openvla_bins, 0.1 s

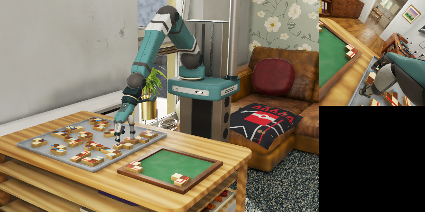R -132 129 1527, 7 98 21, -59 21 -78, 45, tips 15 6 125, 15 87 126, 6 44 74. Base. Camera 610, 0 -96 -27

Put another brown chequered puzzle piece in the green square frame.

122 127 146 131 129 132 120 128 128 128 128 128 128 128 128 128 128 128 128
